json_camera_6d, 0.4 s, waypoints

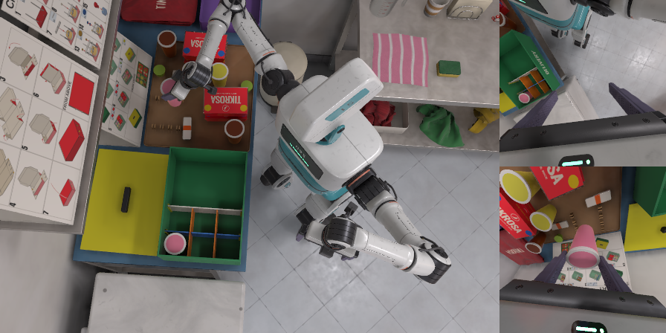R -288 -288 1707, -49 1 87, -46 85 -27, 78. L 207 230 1338, -3 29 96, 92 38 -9, 128. Base. Camera 1836, 3 -29 -96
{"right": {"position": [-0.288, -0.288, 1.707], "rotation": [0.743, 0.528, 0.412, -0.455, 0.849, -0.267], "gripper": 0.078}, "left": {"position": [0.207, 0.230, 1.338], "rotation": [0.393, -0.877, 0.278, 0.919, 0.384, -0.090], "gripper": 0.128}, "base": [0.000, 0.000, 0.000]}

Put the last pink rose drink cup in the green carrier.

{"right": {"position": [-0.280, -0.141, 1.651], "rotation": [0.783, 0.430, 0.449, -0.329, 0.899, -0.287], "gripper": 0.072}, "left": {"position": [0.208, 0.230, 1.338], "rotation": [0.393, -0.877, 0.277, 0.919, 0.384, -0.089], "gripper": 0.128}, "base": [0.000, 0.000, 0.000]}
